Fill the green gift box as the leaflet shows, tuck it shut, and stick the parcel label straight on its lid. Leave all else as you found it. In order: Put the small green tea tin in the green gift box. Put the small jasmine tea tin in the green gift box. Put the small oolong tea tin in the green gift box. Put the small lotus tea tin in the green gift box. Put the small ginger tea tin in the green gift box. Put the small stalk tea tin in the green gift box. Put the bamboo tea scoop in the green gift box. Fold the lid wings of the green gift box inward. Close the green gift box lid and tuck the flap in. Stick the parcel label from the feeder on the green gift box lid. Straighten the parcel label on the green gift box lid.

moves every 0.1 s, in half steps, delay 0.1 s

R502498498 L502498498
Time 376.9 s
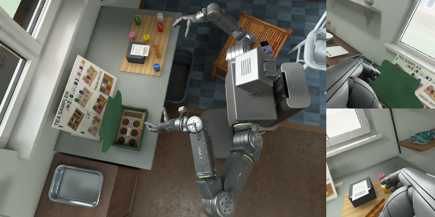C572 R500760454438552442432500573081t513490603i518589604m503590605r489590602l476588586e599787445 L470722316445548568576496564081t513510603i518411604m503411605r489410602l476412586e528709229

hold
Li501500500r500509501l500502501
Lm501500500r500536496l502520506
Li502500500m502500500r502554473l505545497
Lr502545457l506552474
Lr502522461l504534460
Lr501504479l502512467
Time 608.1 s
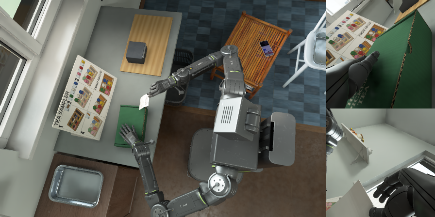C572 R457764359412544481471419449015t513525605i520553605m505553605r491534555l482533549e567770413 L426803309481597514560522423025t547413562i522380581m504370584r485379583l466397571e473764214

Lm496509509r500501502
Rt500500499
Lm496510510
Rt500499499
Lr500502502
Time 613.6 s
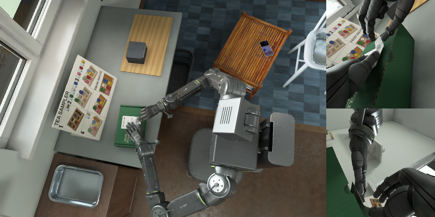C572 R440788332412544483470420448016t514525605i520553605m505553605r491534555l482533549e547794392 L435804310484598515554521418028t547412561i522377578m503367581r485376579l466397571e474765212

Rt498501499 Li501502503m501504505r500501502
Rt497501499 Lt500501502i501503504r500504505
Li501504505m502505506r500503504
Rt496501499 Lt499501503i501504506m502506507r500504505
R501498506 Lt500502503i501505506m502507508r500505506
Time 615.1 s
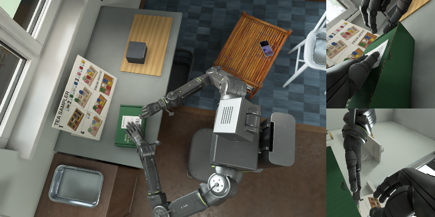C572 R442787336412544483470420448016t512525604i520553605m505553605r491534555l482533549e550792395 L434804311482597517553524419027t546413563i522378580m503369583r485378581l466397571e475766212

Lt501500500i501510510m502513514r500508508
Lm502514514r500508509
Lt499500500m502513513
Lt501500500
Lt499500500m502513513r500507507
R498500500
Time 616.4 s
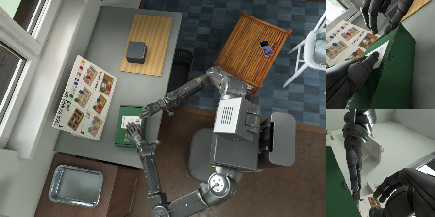C572 R442787336412544483470420448016t513525604i520553605m505553605r491534555l482533549e550792395 L434804311482597517553525419026t546413562i523379581m504370584r485379582l466397571e475766212

R528474537498500500500 L485516505
R540464557494500499500 L481516506
R545458571490500501500 L477518510489498491500i499509508m501515513r498504504
R544456579482500502500 L475518511m499515512
R542454583477500504500 L473518511m499514512
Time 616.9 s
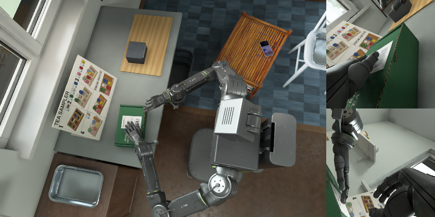C572 R451779348412543481470417453016t513525604i520553605m505553605r491534555l482533549e561786402 L431803313482597518553525419022t546413562i524383584m507373587r485381585l466397571e473765215

R542452583474500503500 L475516509i498506506m498514512r499502502
R542452583474500503500 L479518506i497505505
R540454583474500503500 L486518503m497513511r500501501
R536458576478502502500 Li497504503m497512510
R532464564480502502500 Li497503503m496511510r500501500
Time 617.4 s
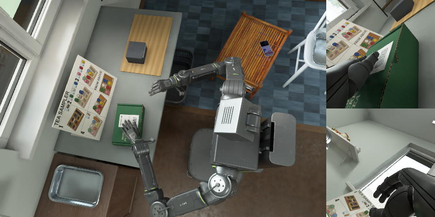C572 R460768366411537473472409469016t513525604i520553605m505553605r491534555l482533549e575782403 L428802314482597518552525419022t546413562i524383585m506374588r485382586l466397571e472765217

R521474546486502503500 Lr500500499
Li497502502m495510510r500499499
Li497502502m496510509
R498500502 Li498501502m496509509r501500500
Lr501499498
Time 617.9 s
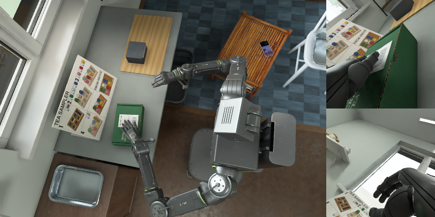C572 R463764372411534471472407475016t513525604i520553605m505553605r491534555l482533549e579781403 L428803314482597517553524418024t546413562i522381583m504372586r485380584l466397571e472765217

Li498501501m496509509r501498498
Lm496509509r501500500
Li499504504m496509509r500499499
R498502500 Li499502502m496509509
Li500502502r500500501
R496502500 Lr500500501
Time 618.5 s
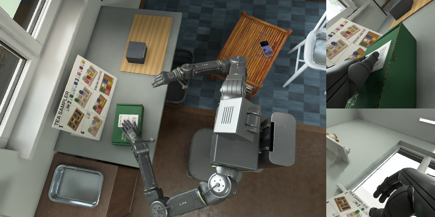C572 R463764372411534471472407475016t513525604i520553605m505553605r491534555l482533549e580781403 L428803314483597516553523418026t546413562i521380581m503370585r485378581l466397571e472764217

Li500502502
Li500502502r500501501
Lr500502502
L498510498493496493500i501502502m497510509r500502501
L498492498495486493500r500501500
L498476502495476491500i501502503m497511510r500500499
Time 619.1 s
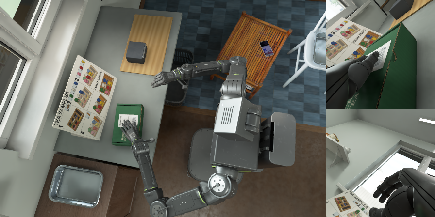C572 R463765372411534471472407475016t513525604i520553605m505553605r491534555l482533549e579781403 L428803314483597516554523419025t546413562i522380582m504371586r485379582l466397571e472765218

L499472512497464492500m496511510r500499499
L503476524499458494500i500499499m497508507r500499500
L508486535501454494500m498504504e490514557
L510492539502454496500m499503502
L510496543502454496500m500501501
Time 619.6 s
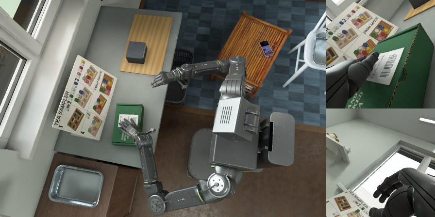C572 R462765372411534471472407475016t513525604i520553605m505553605r491534555l482533549e579781403 L428798321484598510579519442020t546413562i523380582m500381595r485378582l466396571e470767227

L508500541502456498500
L507516529502470498500m501495496
L505534513m502494495
L504542502m502494495
L500540496m503497497
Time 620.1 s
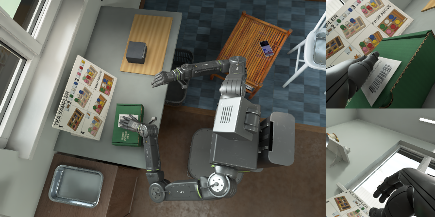C572 R463765372411534471472407475016t513525604i520553605m505553605r491534555l482533549e579781403 L429802326482598509588520457025t546413562i523380582m501371585r485378582l466396571e471772236

L498530498m504501502
L498520498i500501501m504504505
L498494498m504504505
L500470498m504507508r499504504e486476503
L513464493497506494500m504507508r499504504
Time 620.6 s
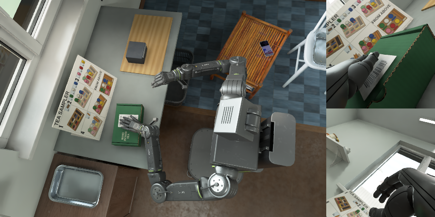C572 R462765372411534471472407475016t513525604i520553605m505553605r491534555l482533549e579781403 L429802326481598510588521457026t546413562i523379580m504370584r486378581l466396571e471772236

L530468487496512496500
L546484487m499500500r500499499
L547500489m498498498
L535520494m498497497
L521532496
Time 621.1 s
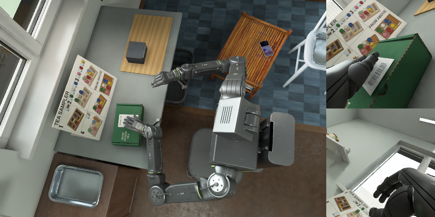C572 R462765372411534471472407475016t513525604i520553605m505553605r491534555l482533549e580781403 L437800324483598509586519452025t546413562i523380581m504372587r485378582l466396571e471771233

L510536499
L504534498
L502526498
L500516498i500501502r501502503
L500490498i500502502m501504505r501503504
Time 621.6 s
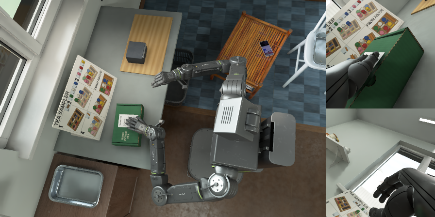C572 R463765372411534471472407475016t513525604i520553605m505553605r491534555l482533549e579781403 L438804324481598510585522453029t546413562i523376577m503366579r484375577l466396571e473774233

L500466498497502494500i500503504m501506508
L509460491499510494500i500504505m501505506r501505506e485474486
L524468484498518496500i500502502m500505505r500502502
L538486484500516498500i500500501m500501501
L543502488500510500500m500499499r500499499
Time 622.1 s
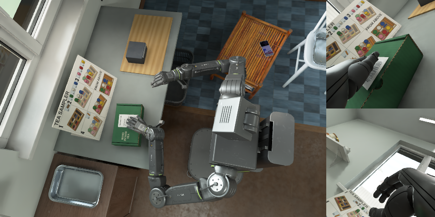C572 R462765372411534471472407475016t513525604i520553605m505553605r491534555l482533549e579781403 L442799322484598511582519445024t546413562i522380582m504373587r485379583l466396571e471771229

L535520494i500499499
L521532496r500499499
L508536497
L504532498
L502526498
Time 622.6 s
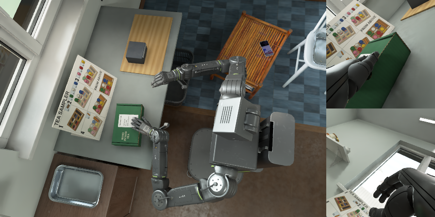C572 R463765372411534471472407475016t513525604i520553605m505553605r491534555l482533549e579781403 L445803322483598512581521445028t546413562i522377579m504368581r485376579l466396571e474774228

Lm500503504
L500514498r500503504
Li500503504
Li500504505r500504505
Li500505506m500506507
Li500506507m500506508r500505506
L500508498m500507509r500506507
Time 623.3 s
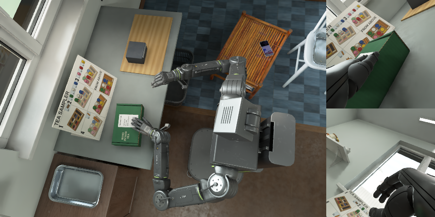C572 R463765372411534471472407475016t513525604i520553605m505553605r491534555l482533549e579781403 L445804322481597513580523445028t546413562i522377578m504367580r485375578l466396571e474775227

L500494498m500508509r500507508
L501478494i501506507m500510511r501507508
L502456478495504493500i501506506m500510511r501507508e484468484
L504438458496508496500i500504504m500508509r500505505e484456462
L505430430496514500500i500499499m500503503r500500499
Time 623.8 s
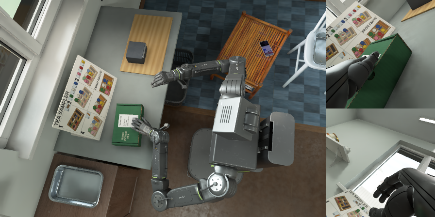C572 R462765372411534471472407475016t513525604i520553605m505553605r491534555l482533549e579781403 L446796317483598511579520442020t546413562i523384586m504377592r486383587l466396571e472771225

L507434412496518502500i499496496m500496496r499496496
L506440400496520502500m500494494r500495495
L507444398496522502500m500495494r500497497
L506446402496520502500i500499499
L508450408498520502500
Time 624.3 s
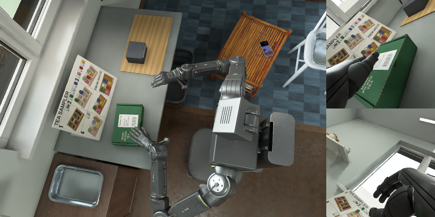C572 R462765372411534471472407475016t513525604i520553605m505553605r491534555l482533549e579781403 L447784297483598511569520430025t546413562i522380582m504372586r485379582l466396571e477759203

L506458422498516500500
L505464436498514500500
L502476460
hold
hold
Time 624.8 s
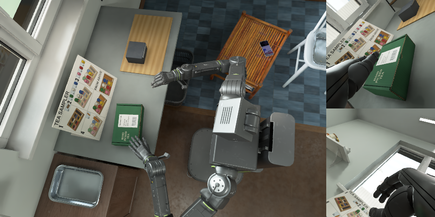C572 R462765372411534471472407475016t513525604i520553605m505553605r491534555l482533549e579781403 L448778286484598511563519425025t546413562i522379581m504372585r485379582l466396571e484752191

hold
R509492509t500497500i500503500m500503500e508496499
R518486518t500492500i500509500m500509500e516490502
R524482523t500486500i500514500m500514500e522484504
R524480525t500483500i500517500m500517500e521482506
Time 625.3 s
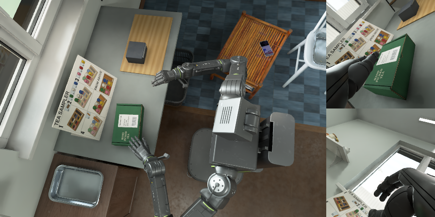C572 R465763375411535471472407475036t512515604i520564606m505564605r491534555l482533549e582780403 L448778286484598511563519425025t546413562i522379581m504372585r485379582l466396571e484752191

R522480524t500485500i500515500m500515500e520482504
R520482524
R514488516
Rm500501500
hold
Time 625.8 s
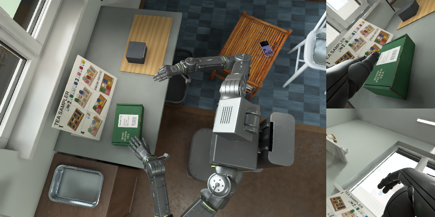C572 R468760379411535471472407475060t512503604i520576606m505576605r491534555l482533549e585777404 L448778286484598511563519425025t546413562i522379581m504372585r485379582l466396571e484751191

R502498500
hold
hold
hold
hold
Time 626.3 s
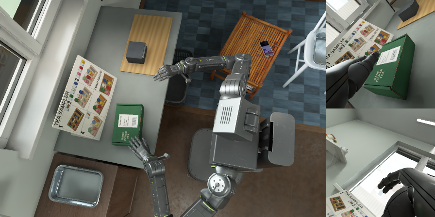C572 R468760379411534471472407475060t512503604i520576606m505576605r491534555l482533549e586777404 L448778286484598511563519425025t546413562i522379581m504372585r485379582l466396571e484751191

hold
hold
hold
hold
hold
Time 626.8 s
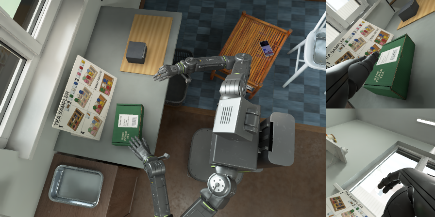C572 R468760379411534471472407475060t512503604i520576606m505576605r491534555l482533549e586777404 L448778286484598511563519425025t546413562i522379581m504372585r485379582l466396571e484751191

done
